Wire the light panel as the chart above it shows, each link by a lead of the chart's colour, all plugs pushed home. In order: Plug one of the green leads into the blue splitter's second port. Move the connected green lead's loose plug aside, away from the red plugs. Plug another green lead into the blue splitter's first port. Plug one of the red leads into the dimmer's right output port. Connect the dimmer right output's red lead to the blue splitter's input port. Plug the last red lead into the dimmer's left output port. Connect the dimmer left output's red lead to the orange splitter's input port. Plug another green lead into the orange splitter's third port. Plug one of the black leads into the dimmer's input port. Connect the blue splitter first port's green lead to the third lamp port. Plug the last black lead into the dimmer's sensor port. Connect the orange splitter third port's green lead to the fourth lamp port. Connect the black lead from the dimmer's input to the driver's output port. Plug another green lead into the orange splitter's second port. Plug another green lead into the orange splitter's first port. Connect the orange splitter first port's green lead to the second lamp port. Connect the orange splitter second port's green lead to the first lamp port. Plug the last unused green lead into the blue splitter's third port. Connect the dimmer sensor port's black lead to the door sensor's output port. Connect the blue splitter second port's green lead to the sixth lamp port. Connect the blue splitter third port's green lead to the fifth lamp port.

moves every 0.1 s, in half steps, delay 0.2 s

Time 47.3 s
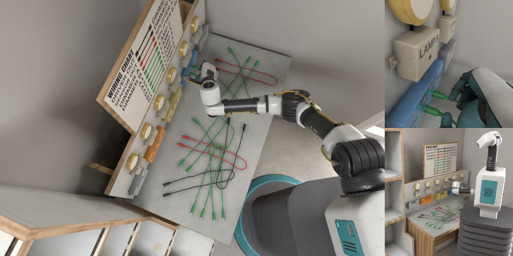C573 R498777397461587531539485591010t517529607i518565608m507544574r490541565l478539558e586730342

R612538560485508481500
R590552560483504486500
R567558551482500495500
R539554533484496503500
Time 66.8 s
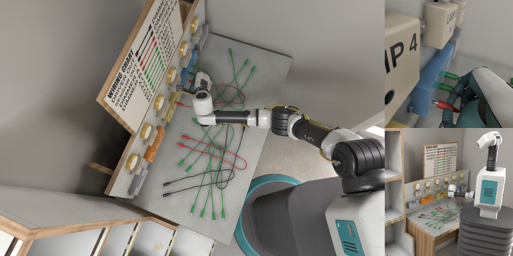C573 R488785390462587532540484590001t518535606i518557608m506545562r490543556l478542551e572740327

Rt502509496i502491495
Rt502510495i502490494
Rt502511495i502489494
R495496498t503517490i503484489m500500501r500500501
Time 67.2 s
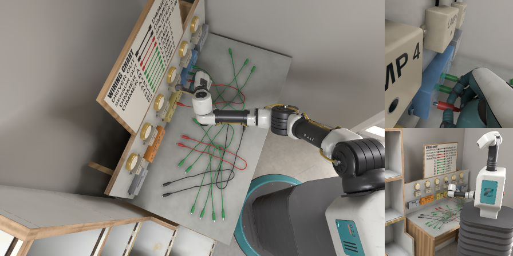C573 R487784390462587532540484590000t517535606i519557608m506545562r490543556l478542551e572740327

R489496496t504521486i504480485
R485494496t504521486i502479484
R484494498t505521486r500501500
R484494503i505479485
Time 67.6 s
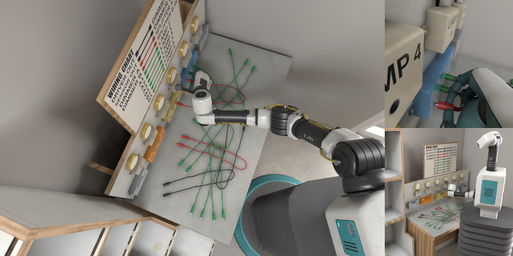C573 R487784390462587532540484590000t516536606i519557608m506545563r490543556l478542551e571740326

R482494504
R482494504
R482492504
hold
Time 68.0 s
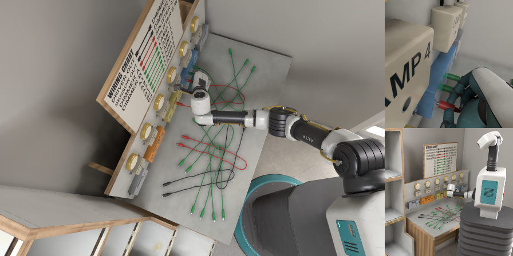C573 R486784390463587532541484590000t516536606i518557608m506545563r490543556l478542551e569740325

hold
hold
R495494498t505519488i505480486
R498494496t502509496i502490495
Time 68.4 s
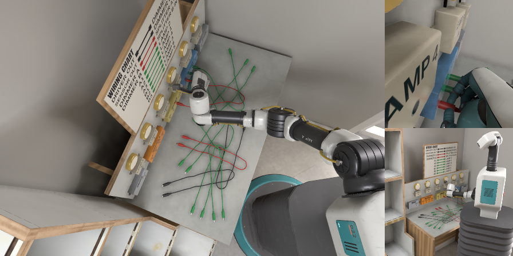C573 R485784391463587532540484590000t516536606i518557608m506545563r490543556l478542551e568740325

R498494496t500499500i500501500
Rt500497500i500502500
Rt500495501i500504500
Rt500495501i500504499
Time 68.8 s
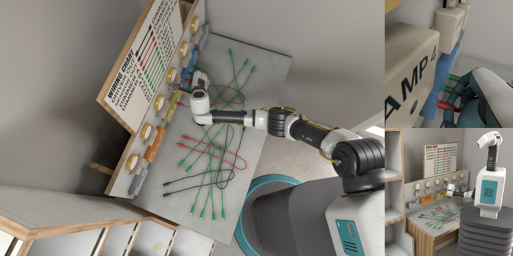C573 R485784391462587532540484590002t516535606i518559609m506545563r490543556l478542551e569740326

Rt500498500
hold
Ri499502500m500499503r500499502l500499501
Rt500498500i499503500m500499505r500498503l500498504
R503490497t501498500m500499507r500499503l500499503
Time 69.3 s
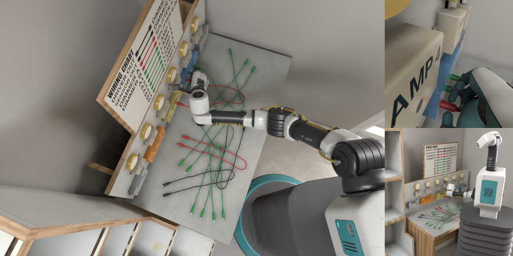C573 R484784390462587532540484590007t516532606i518563608m506545564r490543557l478542551e569740326

R506482495m500500506r500497504l501499506
R509472491m500500505r500497504
R515466485m500500504r500498504
R525466467504498500500l500500502
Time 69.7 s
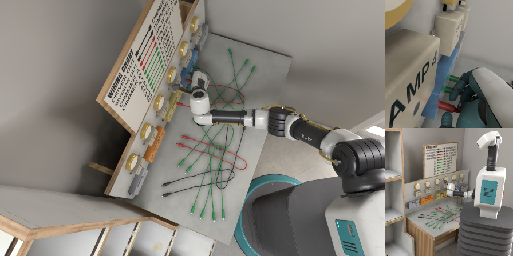C573 R485781390462587532540484590010t517530606i517565608m506544571r490540562l478540557e570739327

R534472448507496501500r500500502
R531480418504498498500r500500502
R523486394497500497500l501500501
R508492376491500495500r500501501
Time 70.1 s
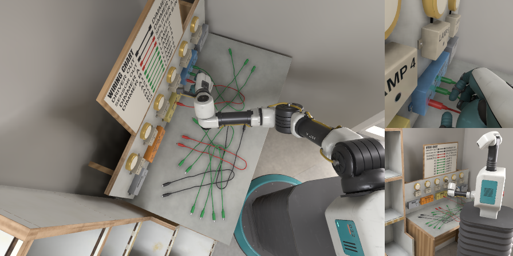C573 R490777381462586534539482590010t517530606i517565608m506543574r490539565l478540559e579741328

R501500370488498497500
R492506370486496498500
R491512371484496498500
R485516373483496497500
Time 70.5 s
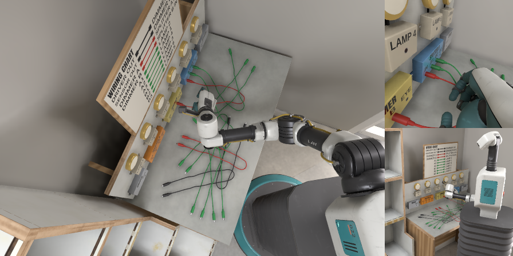C573 R491777358463589528538487592010t517530606i517565608m506543574r490540566l479540559e579749317

R482522372483496497500
R477530375484496498500
R478540381486496498500
R477546403490496498500
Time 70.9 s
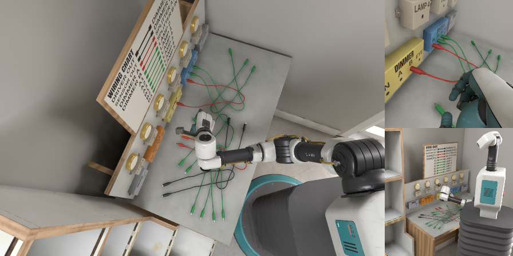C573 R488781334464592517535496593010t517530606i517565608m506543574r490540566l479540560e575754298

R478548427494496496500
R480544456497496497500
R488536477
R494522492
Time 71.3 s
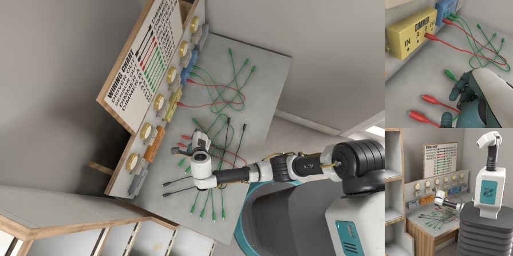C573 R484790319466593512533500594010t517530606i517565608m506543574r490540566l479540560e571755285

hold
hold
hold
hold
hold
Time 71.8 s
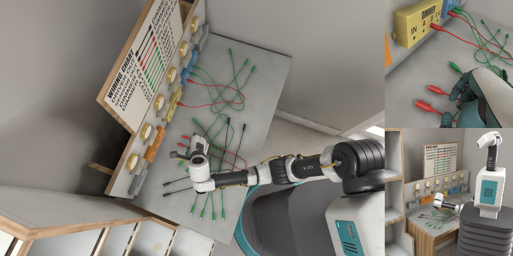C573 R483793318466593511533500595010t517530606i517565608m506543574r490540566l479540560e571755284

R504498498
hold
hold
R502496499
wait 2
R484504503502502499500
R468512506502504499500
R453516508500504500500
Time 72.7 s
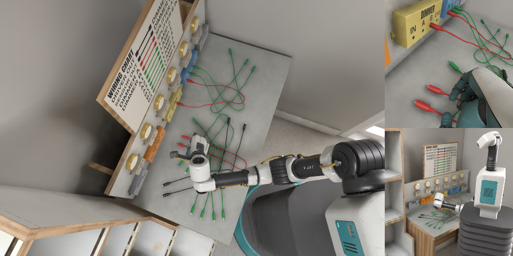C573 R483794319466593511533500595010t517530606i517565608m506543574r490540566l479540560e571755284

R455518507500504500500
R469518505
R487520501500502500500
R499514494
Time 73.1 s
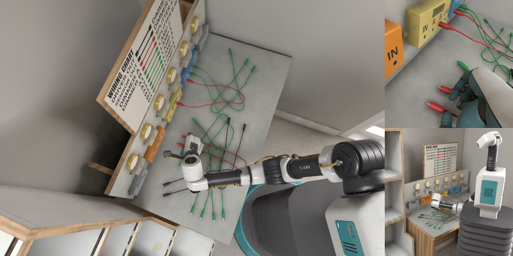C573 R475797320467593513535500594010t517530606i517565608m506543574r490540566l479540560e562752283

R500506489
R500504489
R500504496
R502506499
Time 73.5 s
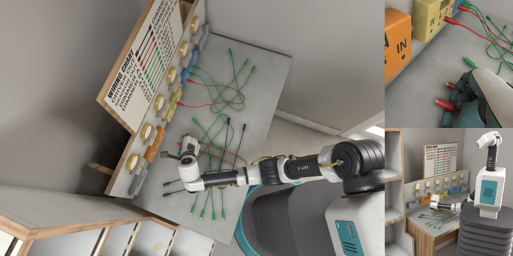C573 R474800319467593513536500593010t517530606i517565608m506543574r490540566l479540560e561751282

R502504499
hold
Ri500499500
Rt500499501
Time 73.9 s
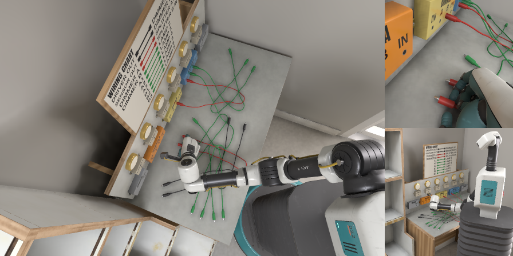C573 R474801319467593513536500593010t517530606i517565608m506543574r490540566l479540560e561751282

hold
hold
hold
Rt500504500i500495500
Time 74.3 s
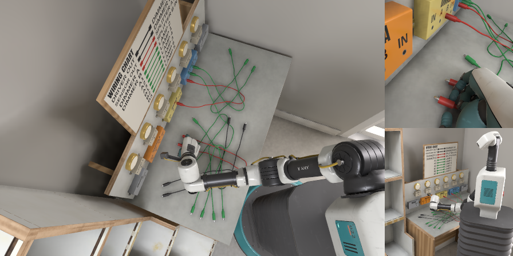C573 R474801319467593513536500593010t517530606i518565608m506543574r490540566l479540560e561751282

hold
Rt500504500i501495500
Rt500503500i501495500
Ri501495500
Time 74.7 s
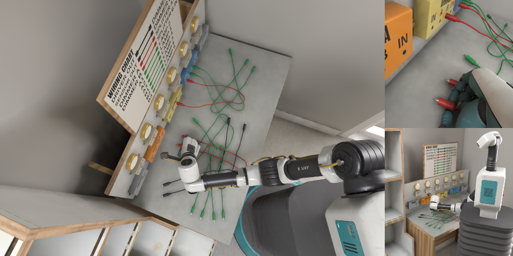C573 R474801319467593513535500593005t518532606i518561608m506543574r490540566l479540560e561751282

Ri500495500
Rt500500499i500498499
Rt501504497i501496497m500500498r500501498l500500498
Rt501508496i502493495m500500497r500500497
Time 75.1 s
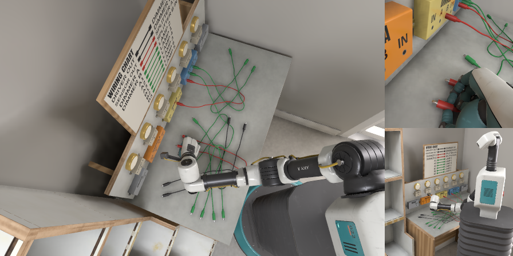C573 R474801319467593513536500593002t518534606i518557608m506543574r490540566l479540560e561751282

Ri501494496m500500497l500500497
Rt500505498i500495498m500500497r500500497
Rt500503499i500497499m500500497r500500497l501500498
Rm500500497l500500498
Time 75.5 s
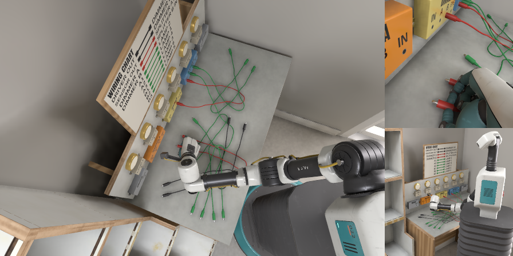C573 R474802319467593513536500593000t518535605i519557607m506543571r491540563l479540557e561751282

Rm500500497r500500497l500500498
Rm500500497l500500498
Rm500500497r499501498l500501498
Rr499501498l500501498
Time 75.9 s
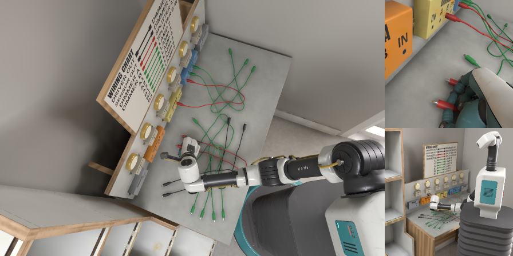C573 R474802319467593513536500593001t518535605i519557607m506544567r491540560l479540554e561751282

Ri500496499m500501498
R502492499
R502486499t500504498i501495498m500501498r500501499l500501499
R502476499
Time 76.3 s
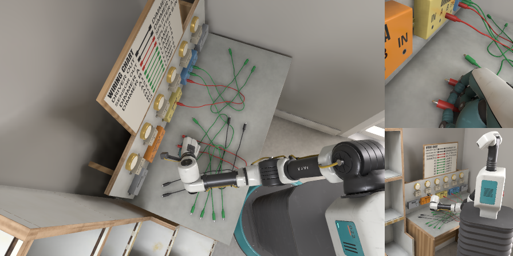C573 R474801319467593513536500593001t518535606i518557608m506544564r490541557l478541552e561751282

R502468499t500503499r500501499l500501499
R503454501501500502500r500501499
R507440506503502501500r500502499
R515422519506502504500
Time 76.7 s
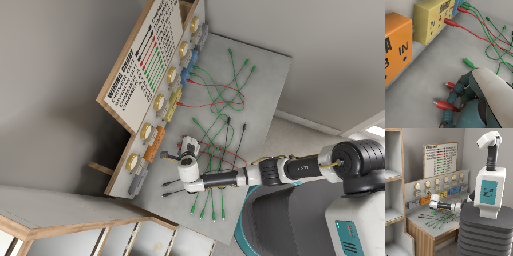C573 R474797319467593513536500593001t518534606i519557608m506545563r490542556l478542551e561752283

R523414538510504502500
R532418562515504504500t501504498
R537432582517506503500t501506497i501494497
R538458599519506504500t501507497i501493496
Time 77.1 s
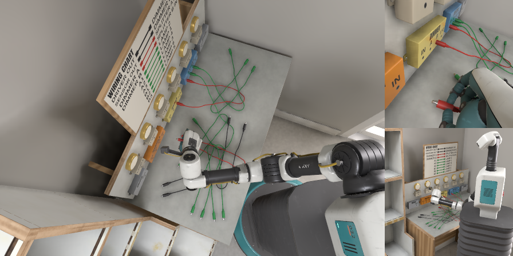C573 R477782326465592518537496593001t518534606i519557608m506545563r490543556l478542551e564752287

R530480607521508504500t500504499i501496498
R516510594517506503500
R502530574512502501500t500504498
R492538545505500502500i500496498
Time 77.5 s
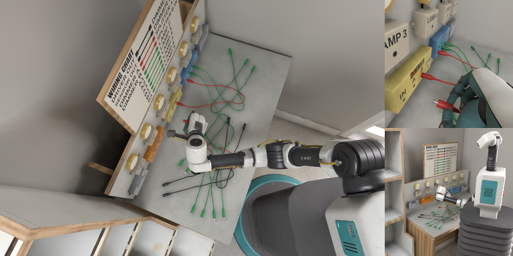C573 R483778345464588531541486590001t518534606i519557608m506545563r490543556l478542551e569752301

R489534525
R492518508t500505497i500495497
R496506502t500504498i501496498
hold
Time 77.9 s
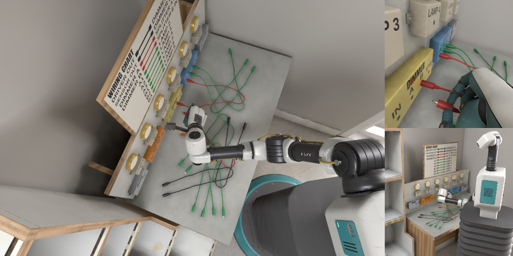C573 R481785352463587533542484589001t518534606i519557608m506545563r490543556l478542551e568751303

hold
hold
hold
hold
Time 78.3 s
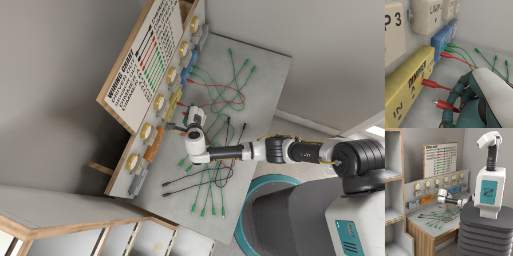C573 R481785352463587533542484589001t518534606i519557608m506545563r490543556l478542551e568751303

R492496501500498500500
R480498504
R471498509
R471498509500498500500
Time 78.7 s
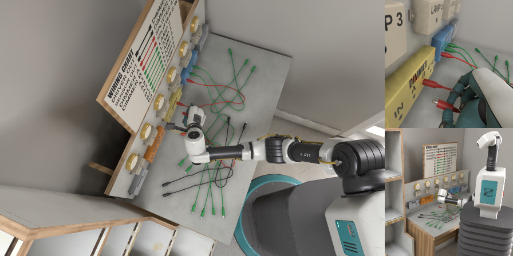C573 R479785352463587532541484590001t518534606i519557608m506545563r490543556l478542551e566750303

R476496506
R485494505t500505498i501494497
R488496503
R490494502
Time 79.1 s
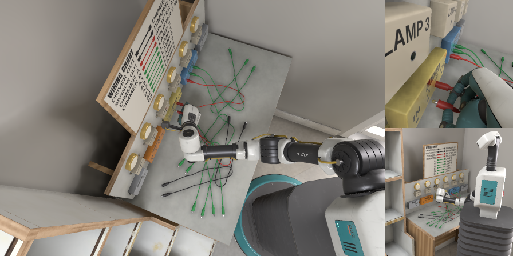C573 R474785354463587532540484590001t518534606i519557608m506545563r490543556l478542551e561748302

R492490501
R494486501
Rt501506497i501494497
Rt501507497i501493496
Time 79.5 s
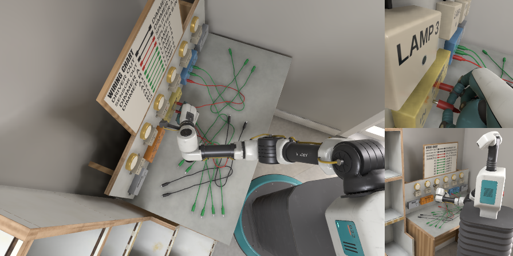C573 R473784355463587532540484590001t517535606i519556608m506545563r490543556l478542551e560747302

Rt501508497i501492496
Rt502509496i502491495
Rt502510495i502490494
Ri502489494
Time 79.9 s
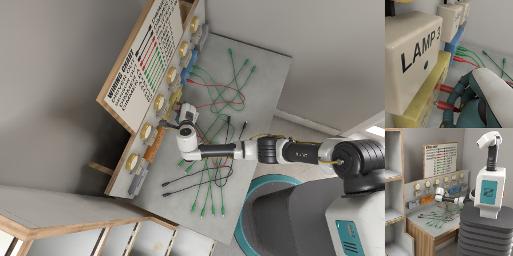C573 R473784355463587532540484590001t517535606i519556608m506545563r490543556l478542551e559747302

hold
hold
R493494499
R488492499t502516491i503485490m500500501
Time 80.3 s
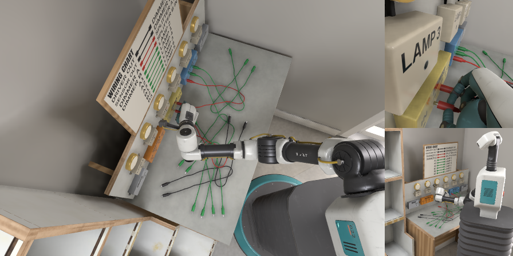C573 R473784355463587532540484590001t517535606i519556608m506545563r490543556l478542551e559747302

R485492500t503521487i504481486
R483494501i505480486
R483494501t504521487
R481494502m500500499
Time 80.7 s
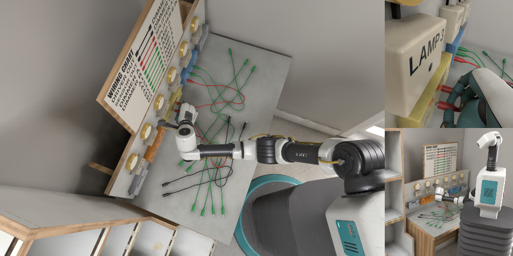C573 R472784355463587532540484590000t516536605i519556608m506545563r490543556l478542551e558746302

R482494504i505479485
hold
hold
hold
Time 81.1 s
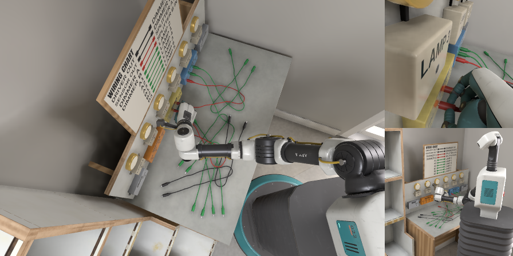C573 R470784355463587532541484590000t515536605i518556608m506545563r490543556l478542551e556746301

hold
hold
hold
hold
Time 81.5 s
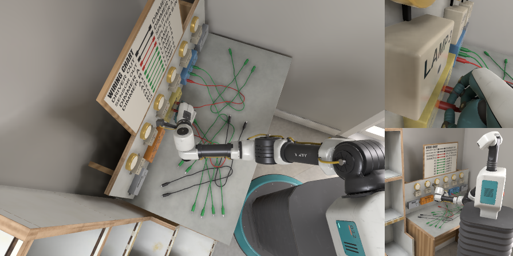C573 R470784355463587532541484590000t515536605i518557608m506545563r490543556l478542551e556746301

hold
Rt506520488
hold
hold
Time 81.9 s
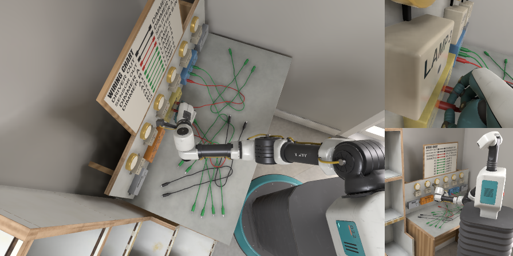C573 R470784355463587532541484590000t515536605i518556608m506545563r490543556l478542551e556746301

hold
hold
hold
hold
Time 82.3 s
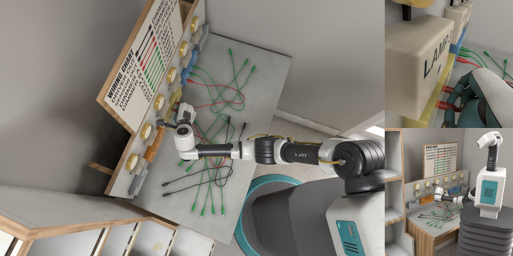C573 R470784355463587532540484590000t515536605i518556608m506545563r490543556l478542551e556746301

hold
R495494498t503511495i502488493
R498494496t499500500i500499500
Rt499498500i498502500
Rt500496500i495504499
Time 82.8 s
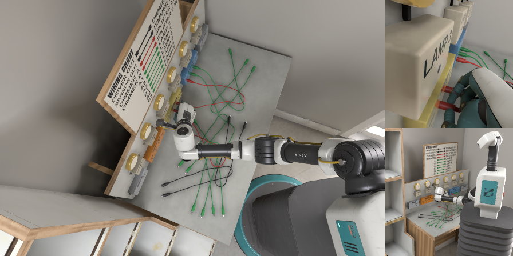C573 R471784355463587532541484590000t516536606i523557609m506545563r490543556l478542551e557746302

Rt501495501i498504499
Rt500497500
Rt500500499
Rt500499500i499504500m500499502r500499502l500499501
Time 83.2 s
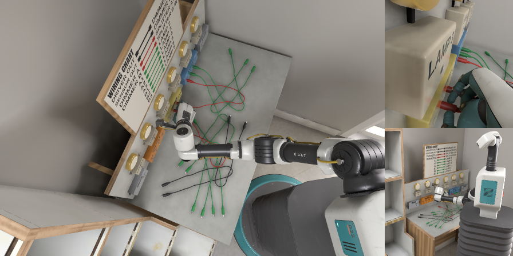C573 R469784355463587532540484590007t515531606i518561608m506545563r490543556l478542551e557746301

R505490496t501499500m500499506r500498504l501498503
R506482495t502498501r500496505l501498506
R509472491m500500506r500498506l500499504
R516466486m500500506r500500504l500500502
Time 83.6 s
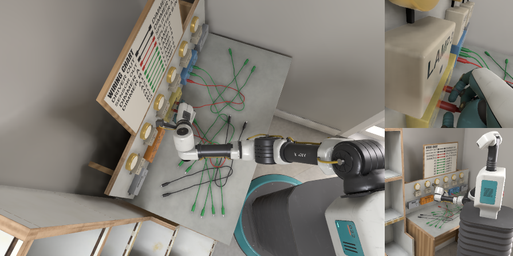C573 R470783355463587532540484590009t516530606i517565608m506544566r490542558l478540553e557746302

R532468475502500504500m500500505r500501503l500500502
R552474459500502504500r500500502
R563486435494510501500r500500502
R564500412485518496500m500500501r500500502l500500501
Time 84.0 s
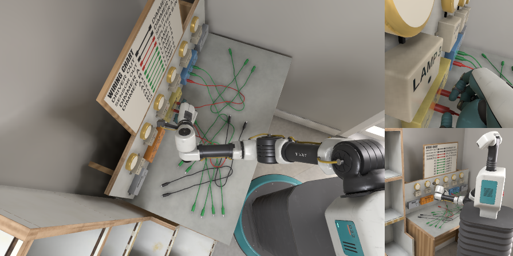C573 R474778352462587532540484590010t517529606i517565608m506543573r490541564l478540557e563749302

R553522398477524493500
R543542395475524494500l501500501
R526556412478522495500
R513562435483516497500
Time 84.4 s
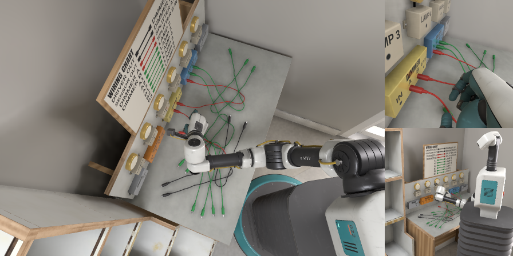C573 R485780336467590527550492586010t517529606i517565608m507543574r490540566l478540559e567753293

R502556464490510498500l500499501
R499544483493506499500
R500524496
hold
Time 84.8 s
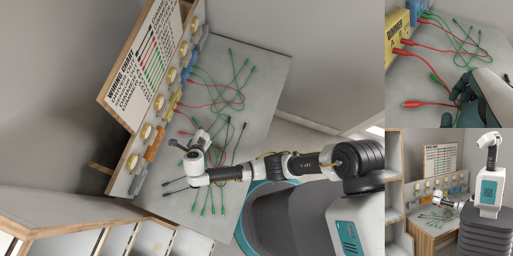C573 R487791325471593522558499582011t517529606i517565608m507543574r490541566l479539560e566753286

hold
hold
R491500509500486500500
R478504521500472500500
R472506530501462502500
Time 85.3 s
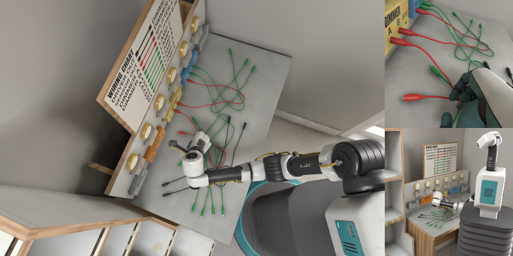C573 R487793325471593521558500581010t517529606i517565608m507543574r490540566l479539560e566753287

R472508530501462502500
R473506527501462502500
R471506528500462500500
R471506528500462500500
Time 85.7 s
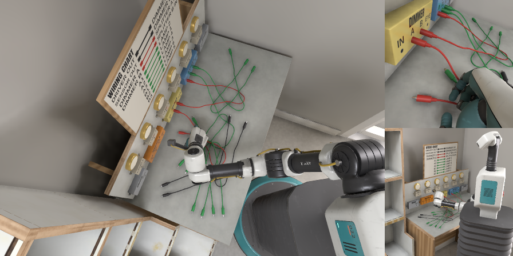C573 R481796330467593513536500593010t517529606i517565608m507543574r490540566l479539560e568753292

R473508527500464500500
R482512519501476502500
R492518508
R500518500
